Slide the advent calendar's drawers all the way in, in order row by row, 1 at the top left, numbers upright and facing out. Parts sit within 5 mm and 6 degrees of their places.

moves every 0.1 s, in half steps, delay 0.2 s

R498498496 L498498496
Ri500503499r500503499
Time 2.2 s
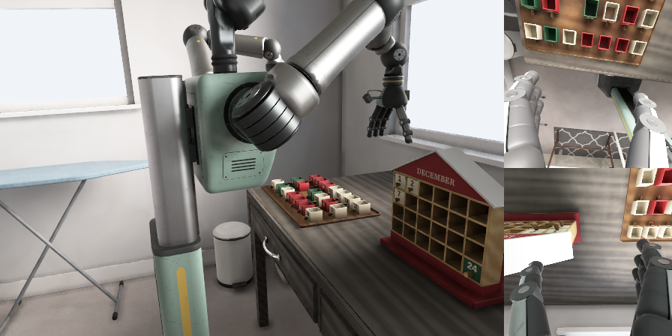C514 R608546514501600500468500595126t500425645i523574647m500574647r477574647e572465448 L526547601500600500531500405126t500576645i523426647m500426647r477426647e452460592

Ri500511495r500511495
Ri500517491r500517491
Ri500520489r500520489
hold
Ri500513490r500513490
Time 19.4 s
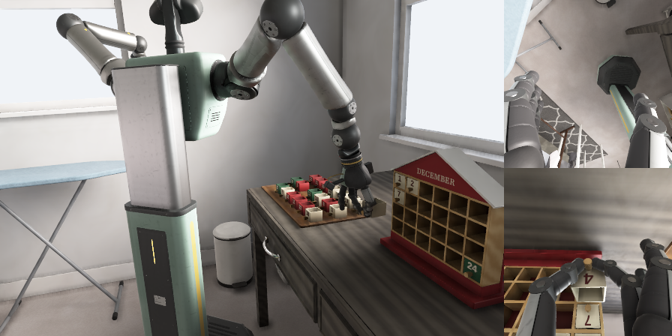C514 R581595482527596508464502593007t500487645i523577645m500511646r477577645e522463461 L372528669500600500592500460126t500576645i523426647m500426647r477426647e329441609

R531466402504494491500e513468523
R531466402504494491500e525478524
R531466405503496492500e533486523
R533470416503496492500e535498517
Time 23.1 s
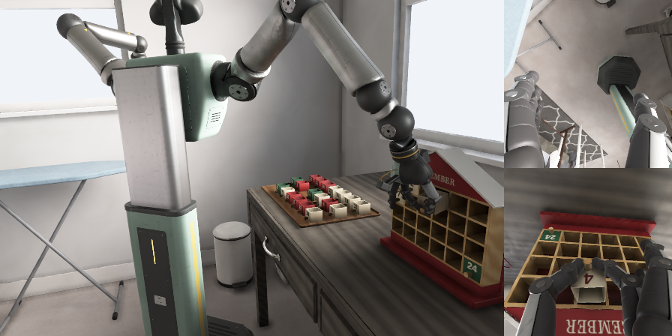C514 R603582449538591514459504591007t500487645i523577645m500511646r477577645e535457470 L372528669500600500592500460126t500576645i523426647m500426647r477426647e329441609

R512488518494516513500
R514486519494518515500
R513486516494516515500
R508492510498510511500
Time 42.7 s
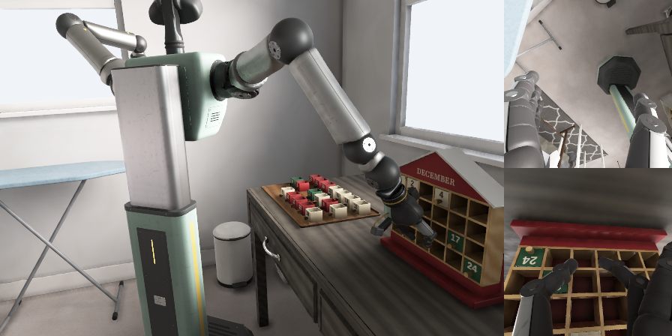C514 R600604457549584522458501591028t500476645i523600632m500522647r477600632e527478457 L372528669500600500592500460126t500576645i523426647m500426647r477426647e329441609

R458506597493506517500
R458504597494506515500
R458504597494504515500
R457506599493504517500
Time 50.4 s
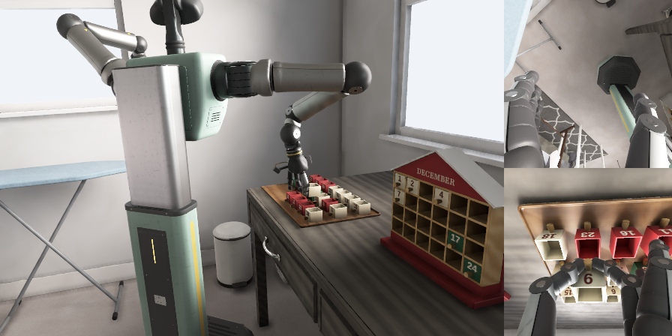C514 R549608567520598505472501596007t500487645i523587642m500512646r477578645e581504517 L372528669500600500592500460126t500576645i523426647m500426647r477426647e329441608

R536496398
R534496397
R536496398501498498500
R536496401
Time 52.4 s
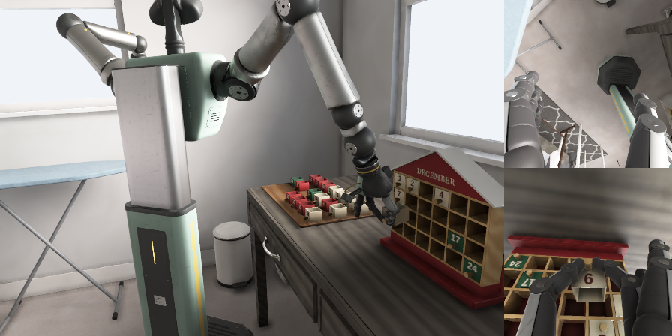C514 R589594464536592513459503591007t500487645i523587642m500512646r477578645e534458469 L372528669500600500592500460126t500576645i523426647m500426647r477426647e329441609

R523498499
hold
hold
hold
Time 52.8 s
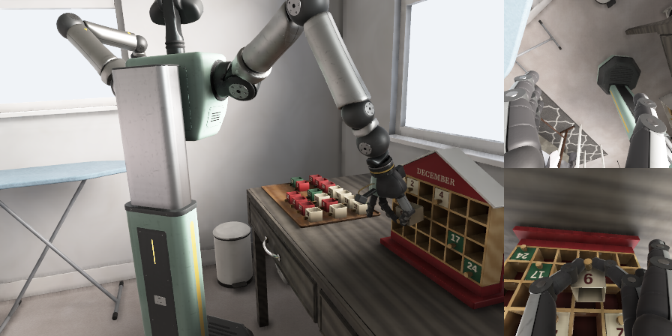C514 R594594462537592513459503591007t500487645i523587642m500512646r477578645e538459470 L372528669500600500592500460126t500576645i523426647m500426647r477426647e329441609

hold
hold
R499500502
hold
hold
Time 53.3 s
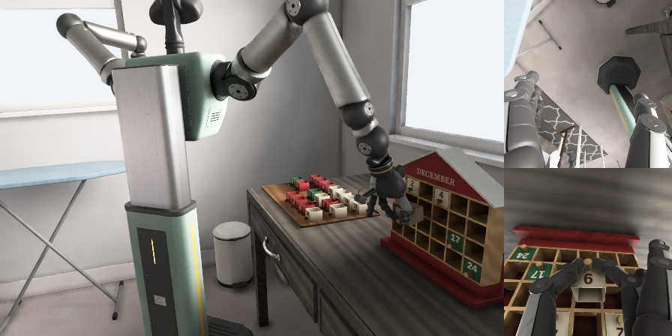C514 R594594462537592513459504591007t500487645i523587642m500512646r477578645e538459470 L372528669500600500592500460126t500576645i523426647m500426647r477426647e329441609

hold
R511492502
R521488505499498497500
R521492505
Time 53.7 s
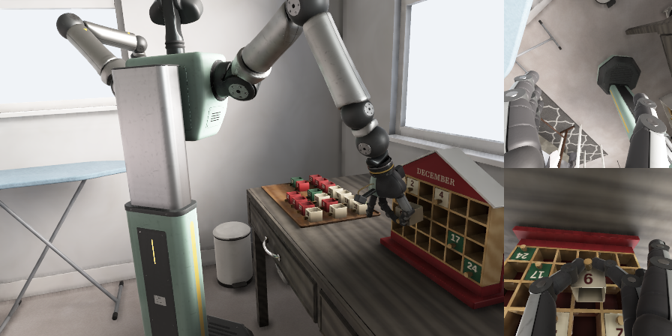C514 R595593462537592513459504591007t500487645i523587642m500512646r477578645e538459471 L372528669500600500592500460126t500576645i523426647m500426647r477426647e329441609

R517498504
R511504498
R506508492
R506506495500502500500
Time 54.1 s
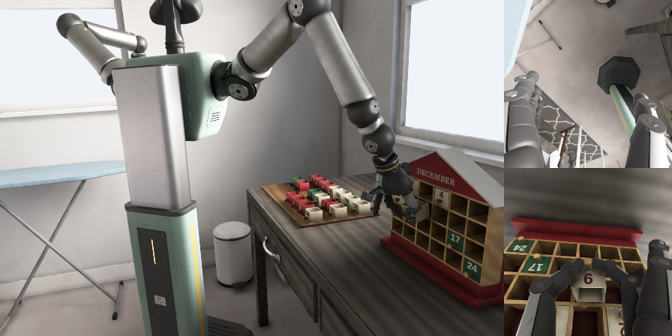C514 R599593463538592513458504591007t500487645i523587642m500512646r477578645e539460471 L372528669500600500592500460126t500576645i523426647m500426647r477426647e329441609

R506498502498504503500
R509492511496510509500
R510488517494516513500
R512486518494516515500
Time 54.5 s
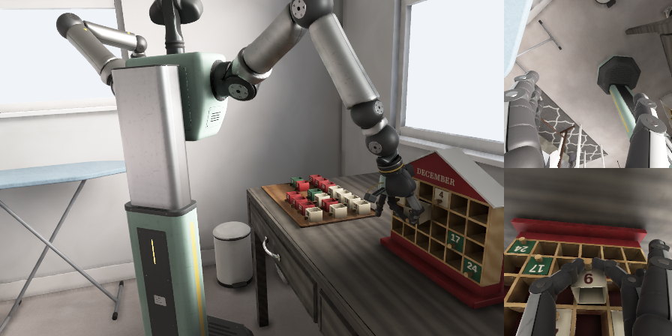C514 R601593463535593511462504592007t500487645i523587642m500512646r477578645e541459473 L372528669500600500592500460126t500576645i523426647m500426647r477426647e329441609

R513484516496516517500
R509490508
hold
R497498501500500500500
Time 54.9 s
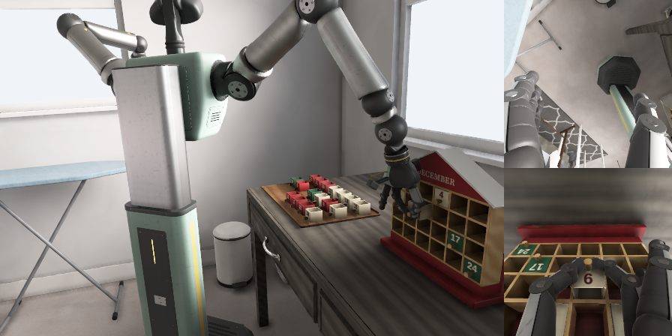C514 R603591466527596504471504596007t500487645i523587642m500512646r477578645e545457477 L372528669500600500592500460126t500576645i523426647m500426647r477426647e329441609

R497498501
R500498500t500507497m500488495
R504500501504496491500t500503499m500496499
R509500504510490482500t500499500m500501500
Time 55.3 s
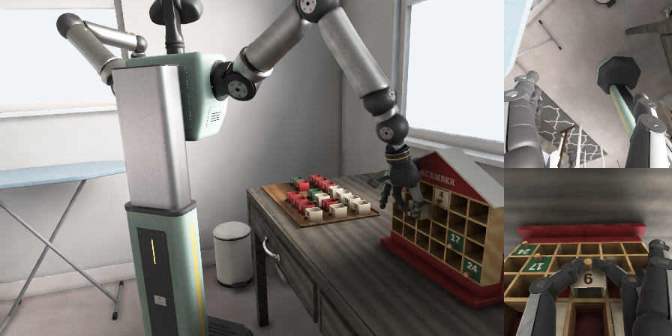C514 R603591466527596504471504596007t500487645i523587642m500512646r477578645e545456478 L372528669500600500592500460126t500576645i523426647m500426647r477426647e329441609

R512500503511488476500
R513500502513486475500t500499500
R513500502513486475500t500499500m500501500
R514498505513486475500t500497500m500503500
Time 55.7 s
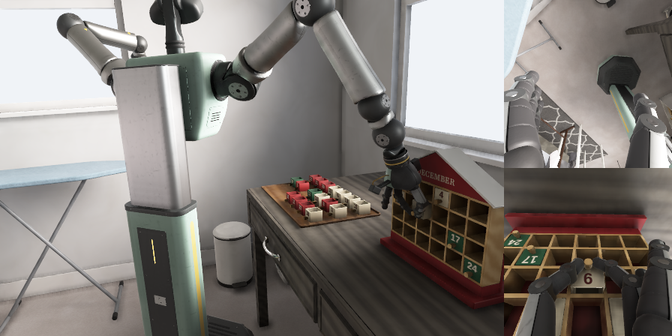C514 R607591467541590514463502593010t500485645i523587642m500513647r477578645e541460472 L372528669500600500592500460126t500576645i523426647m500426647r477426647e329441609

R511500505513486475500t500495500m500505500
R506502502513488477500t500495499m500503499
R503500499507494486500
hold
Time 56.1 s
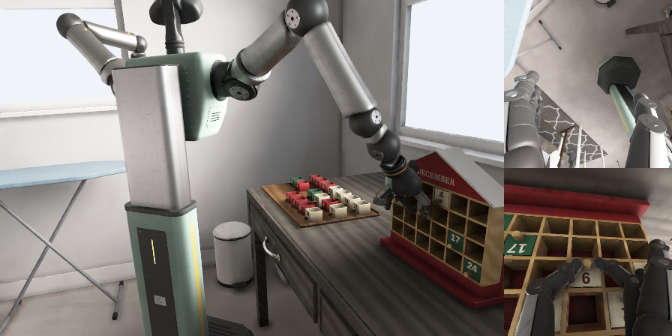C514 R609591468554580527455500589018t500482645i523587642m500517646r477578645e535468464 L372528669500600500592500460126t500576645i523426647m500426647r477426647e329441609

Rt500499500i500501499r500502499
hold
Rm500500501
Rt500500501
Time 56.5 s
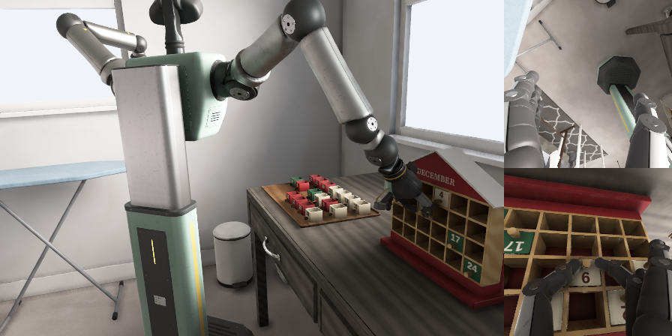C514 R610591468556578528454501589019t500480644i523587641m500517646r477578645e534468464 L372528669500600500592500460126t500576645i523426647m500426647r477426647e329441609

hold
R502498501
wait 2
R476502503t500496501i500507496m500503500r500510495
R451504508t500493501i500511492m500505500r500513493
R441510525497502508500t500495500i500511492r500517490
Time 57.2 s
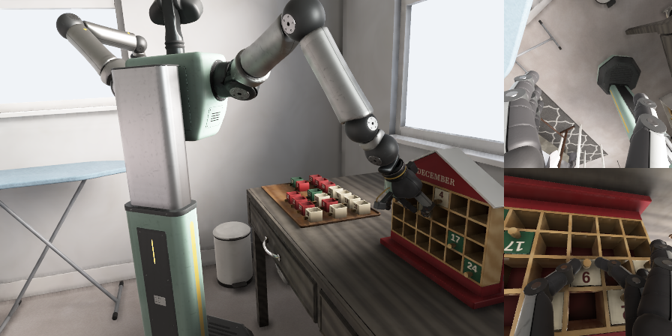C514 R609591468556578528454501589018t500481645i523588641m500517647r477579644e533468463 L372528669500600500592500460126t500576645i523426647m500426647r477426647e329441609

R446516550493506517500i500509493r500515490
R452522574490508522500i500506495m500502500r500511492
R455526588487508523500r500506495
R456528593490508522500i500502498r500503497
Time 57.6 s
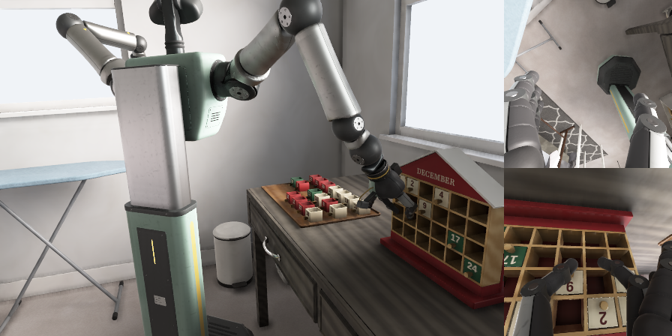C514 R597594476550583524457500590028t500476645i523600632m500522647r477598633e535462467 L372528669500600500592500460126t500576645i523426647m500426647r477426647e329441609

R457526592491508523500
R455526590491508523500i500502498r500502498
R455524590490508522500r500504497
R456522593491508520500i500503497
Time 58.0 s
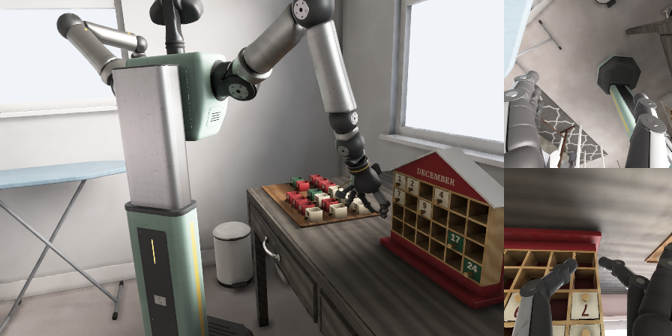C514 R588600495536592514462501593029t500476645i523601631m500523647r477600632e545460475 L372528669500600500592500460126t500576645i523426647m500426647r477426647e329441609

R458518590494506520500r500502498
R455516590495504514500
R453512589497504508500e540542520
R452508591499504504500e540548520
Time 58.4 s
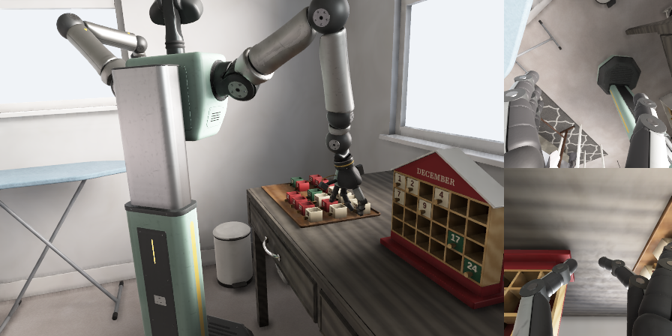C514 R578605515523597507467501594029t500476645i523600631m500523647r477603629e556466482 L372528669500600500592500460126t500576645i523426647m500426647r477426647e329441609

R452504591e542554524
R452502591500502500500
R453502594
R453502594500504500500
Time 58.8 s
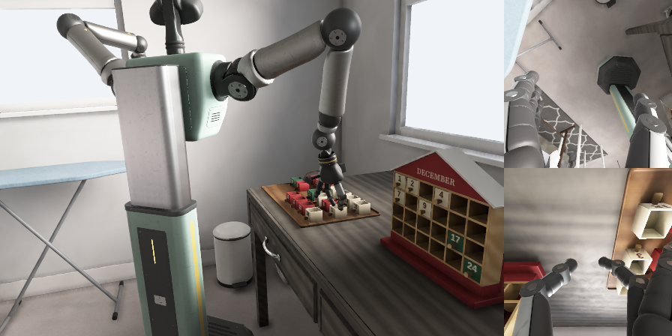C514 R568606533520598505469501595029t500476645i523600631m500523647r477602629e562474485 L372528669500600500592500460126t500576645i523426647m500426647r477426647e329441609

R452502591
R452502591
R453502587500502500500
R466500564
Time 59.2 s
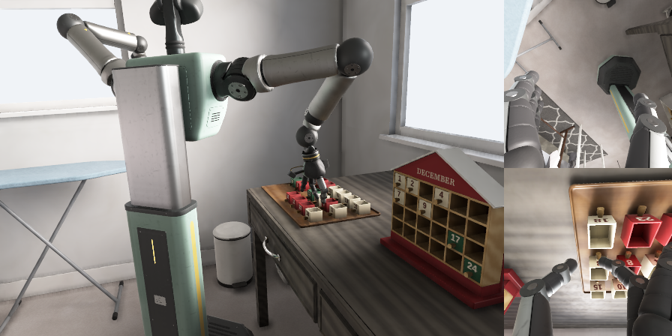C514 R558607554520598505471501596029t500476645i523600631m500523647r477602629e574492497 L372528669500600500592500460126t500576645i523426647m500426647r477426647e329441609

R480500537498502499500
R485500526
R485500526501502498500
R484500528e504528547
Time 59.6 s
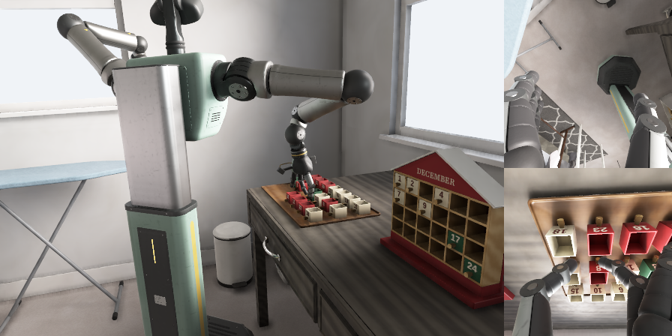C514 R550607569520598505472501596029t500476645i523600631m500523647r477602629e579513515 L372528669500600500592500460126t500576645i523426647m500426647r477426647e329441609

R482500529e509510557
R481500535e512498571
R478500543e509494586
R476500546e504490593
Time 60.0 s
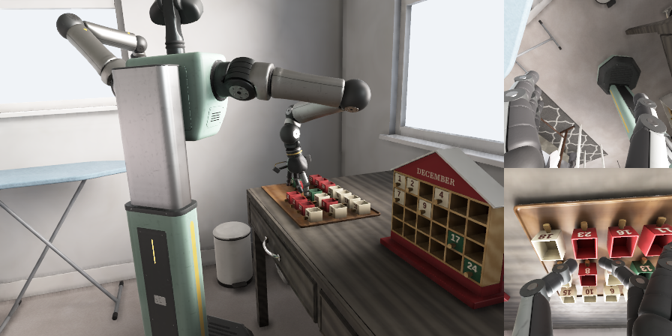C514 R546608576521598505473501596029t500476645i523600631m500523647r477602629e581516527 L372528669500600500592500460126t500576645i523426647m500426647r477426647e329441609

R474500552500502500500e499490597
R465500566e491486615
R456500582500502500500e481482635
R455506583500502500500e472478629
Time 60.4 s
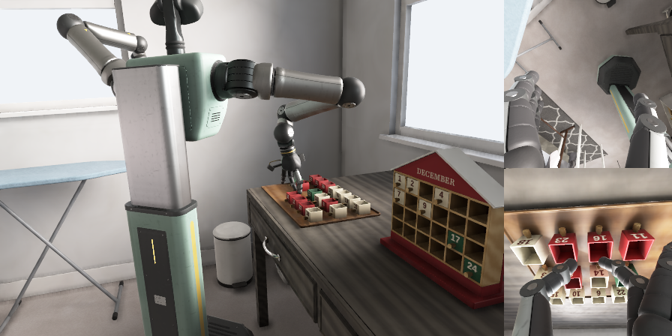C514 R541608587521598505473501596029t500476645i523600631m500523647r477602629e581514549 L372528669500600500592500460126t500576645i523426647m500426647r477426647e329441609

R459516574e466480610
R476528546500502500500e472490573
R490536518e483496539
R497524501e491500516
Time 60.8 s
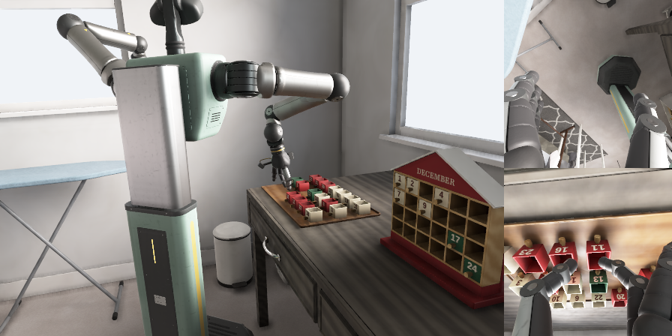C514 R533610603521598504475501597029t500476645i523600631m500523647r477602629e576510569 L372528670500600500592500460126t500576645i523426647m500426647r477426647e329441608

R499508497e497500505
hold
hold
hold
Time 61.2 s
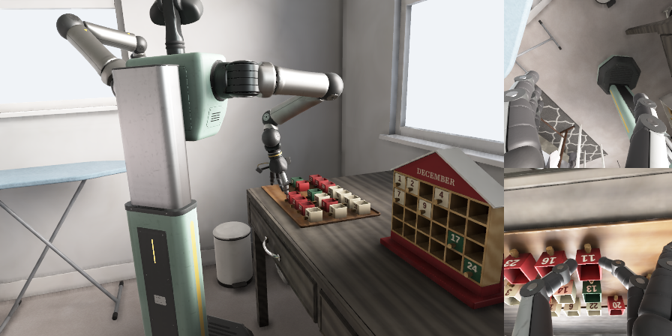C514 R531615605521598504475502597029t500476645i523600631m500523647r477602629e573510575 L372528669500600500592500460126t500576645i523426647m500426647r477426647e329441608

hold
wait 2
R499498497
hold
hold
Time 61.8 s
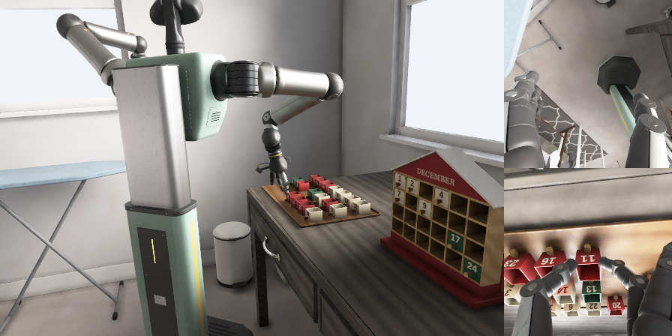C514 R531615605521598504475501597029t500476645i523600631m500523647r477602629e573510575 L372528669500600500592500460126t500576645i523426647m500426647r477426647e329441608

R504528498500498500500t500502500i500502498m500498500
R508556496t500505500m500495500
R509556497
R506538499t500505500m500495500
R503518499t500505500m500495500
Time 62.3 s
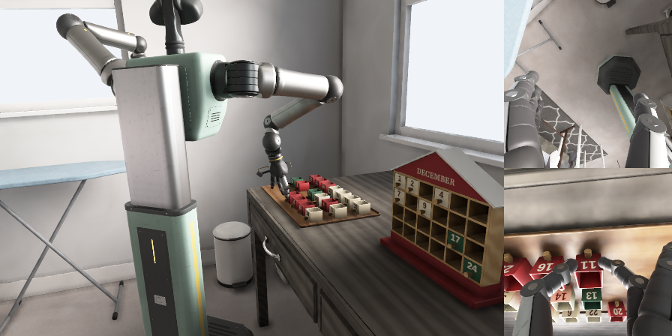C514 R532623605521598504474502597025t500478645i523600632m500520647r477602629e573515574 L372528669500600500592500460126t500576645i523426647m500426647r477426647e329441608

Rt500505500m500495500
R499500497t500505500m500495500
R499500497499500502500t500505500m500495500
Rt500505500m500495500
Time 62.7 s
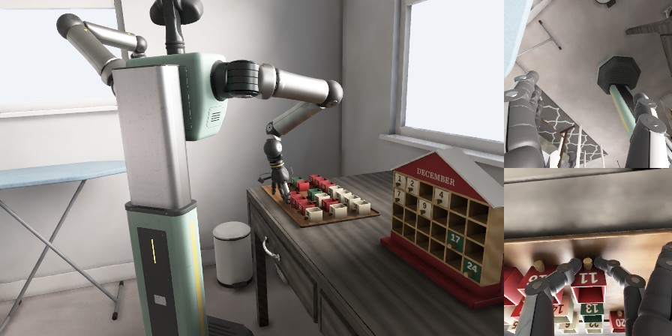C514 R533626605521598504474501597014t500483645i523600632m500515647r477602629e572516574 L372528669500600500592500460126t500576645i523426647m500426647r477426647e329441608

Rt500503500m500498500
Rt500508497i500502498m500487495r500498502
Rt500516492i500499501m500475487r500494505
R501492498t500522488i500496504m500467480
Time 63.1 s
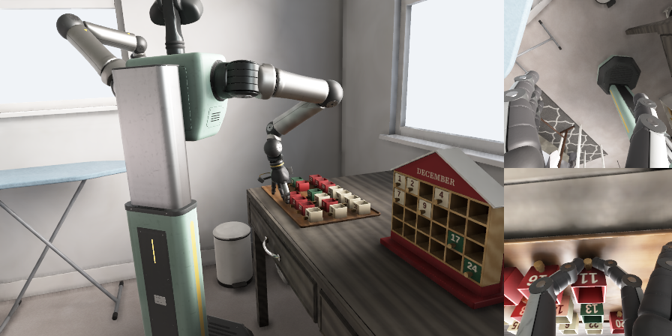C514 R533626605520598504474502597008t500486645i523599632m500512647r477602629e573516573 L372528669500600500592500460126t500576645i523426647m500426647r477426647e329441608

R501482498i500494505r500494505
R499484497t500517492i500493505m500474486r500494505
Rt500510496i500493505m500483492r500494505
Rt500509496m500484493r500493505
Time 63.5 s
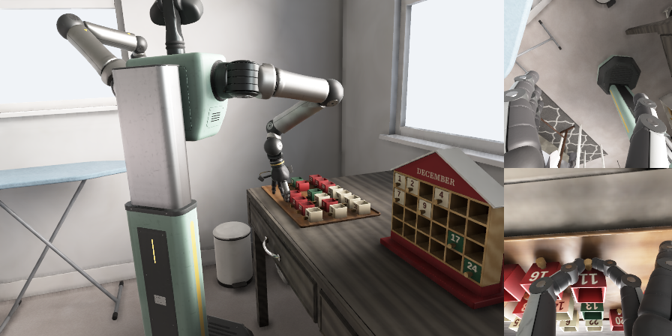C514 R533624605520598503474502597005t500488644i523594637m500511646r477596635e573515573 L372528669500600500592500460126t500576645i523426647m500426647r477426647e329441608

Ri500495503
R501496498t500510496
R501478498i500497502r500497502
R502456497i500496502r500497502
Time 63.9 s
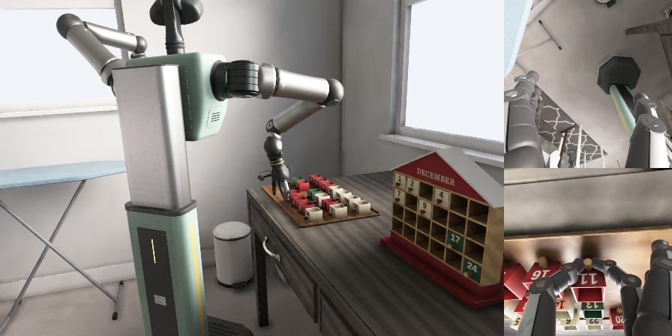C514 R533624605520598503474502597006t500487645i523587641m500511646r477589640e573515573 L372528669500600500592500460126t500576645i523426647m500426647r477426647e329441608

R505440486e511462488
R510434468e516442480
R522448440501498498500i500497501e520446456
R532468415t500512495i500497501m500482492
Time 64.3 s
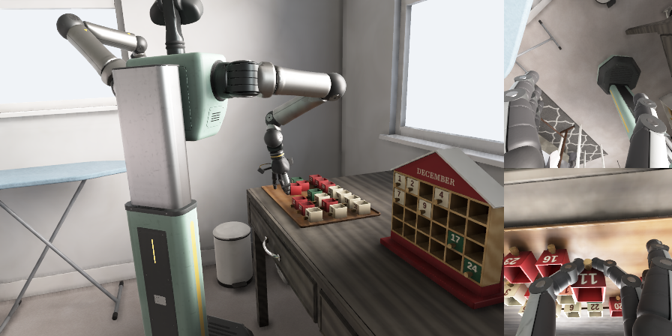C514 R534612602520598504474502597007t500487645i523583643m500511646r477586642e576506570 L372528669500600500592500460126t500576645i523426647m500426647r477426647e329441608

R536486401t500511496i500497501m500484493
R537494399498498499500i500496502
R536498401
R536498401i500498501
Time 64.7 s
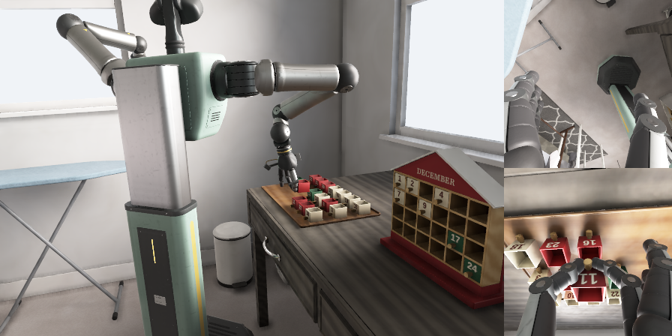C514 R541608582520598504473501596006t500487645i523580644m500511646r477586642e582503547 L372528669500600500592500460126t500576645i523426647m500426647r477426647e329441608

R535498403499498502500
R534498400
R536496398e433496311
R536496398
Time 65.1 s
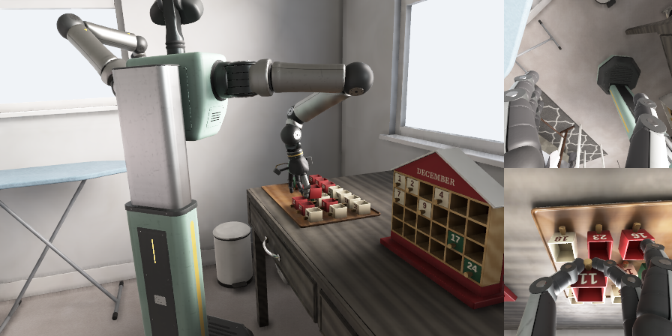C514 R549608561520598504472501596006t500487645i523578645m500511646r477586642e579504509 L372528669500600500592500460126t500576645i523426647m500426647r477426647e329441609

R538496398499498497500
R536498401
R534496400
R534496400500498500500e373472406
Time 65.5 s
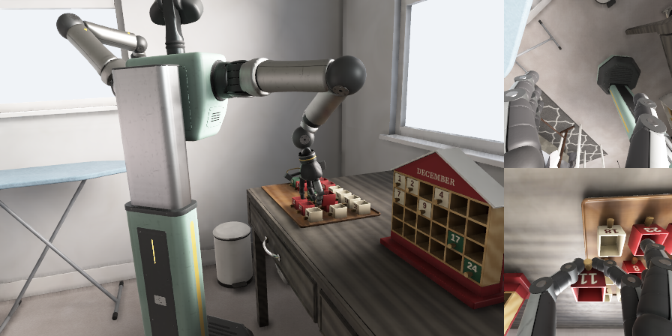C514 R557607540520598504471502596006t500487645i523578645m500511646r477586642e557500473 L372528669500600500592500460126t500576645i523426647m500426647r477426647e329441609

R534494400
R532494401500498500500e415448458
R532492403499496497500e447422485
R535492403501496496500e469408503
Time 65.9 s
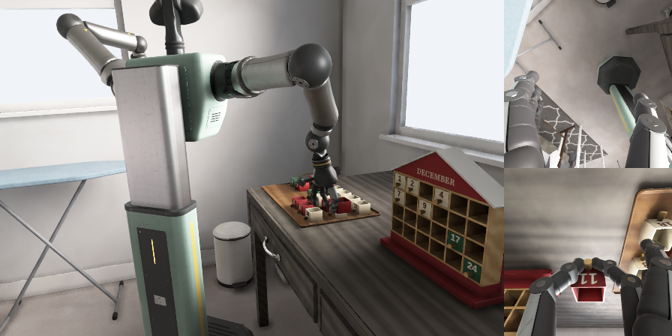C514 R565606519520598505470501595006t500487645i523578645m500511646r477586642e533491457 L372528669500600500592500460126t500576645i523426647m500426647r477426647e329441609

R533488406502496494500e481412514
R533486402502496494500e491418520
R534486404502496494500e504430527
R534484404503496492500e513438533
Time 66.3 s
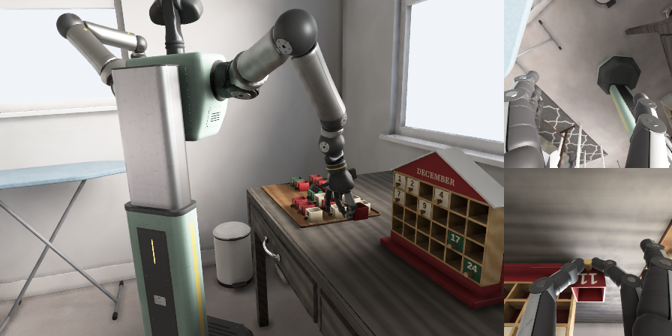C514 R573604498523597506467502595006t500487645i523578645m500511646r477586642e529472459 L372528669500600500592500460126t500576645i523426647m500426647r477426647e329441609

R533484406503496492500e522448535
R534482404503494492500e531462536
R534482404502494494500e533476533
R533482406502496494500e515494513
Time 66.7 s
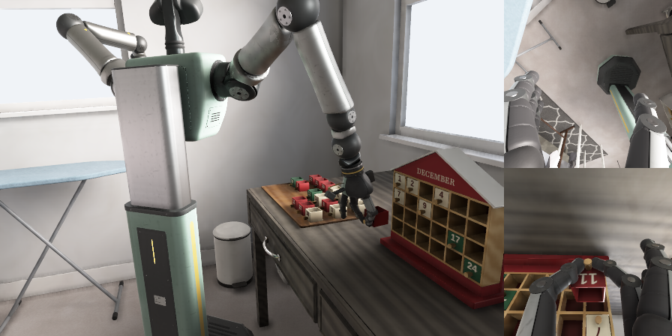C514 R580601479528596508465502594006t500487645i523578645m500511646r477586642e531463465 L372528669500600500592500460126t500576645i523426647m500426647r477426647e329441609

R534482404503496492500
R533482402503496492500
R533482402503496492500
R533482406501496491500
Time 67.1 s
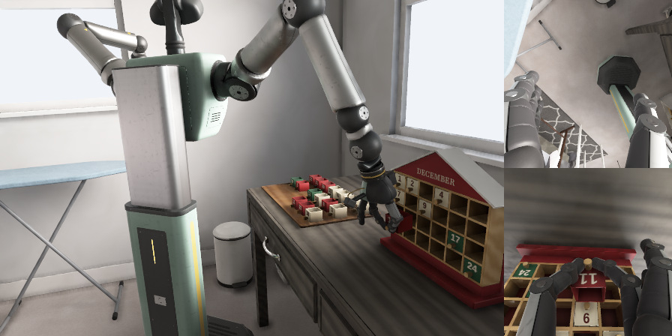C514 R589597456532594511461502592006t500487645i523578645m500511646r477586642e534462467 L372528669500600500592500460126t500576645i523426647m500426647r477426647e329441609

R535484417500496493500
R538486434501498496500e494534481
R540492462e499528487
R535496488499500497500e509518497
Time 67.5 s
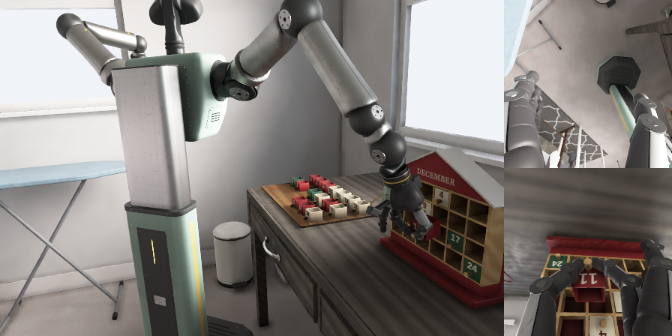C514 R597594438536592514458503591006t500487645i523578645m500511646r477586642e532468463 L372528669500600500592500460126t500576645i523426647m500426647r477426647e329441609

R522498500e511508502
Re504502501
hold
R497498501500500500500
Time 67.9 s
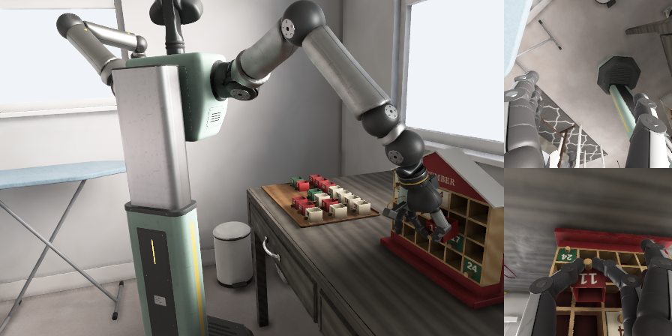C514 R602594436537592514458503591006t500487645i523578645m500511646r477586642e534471462 L372528669500600500592500460126t500576645i523426647m500426647r477426647e329441609

R497498501
R499496502
R507494505
R514492505498500499500
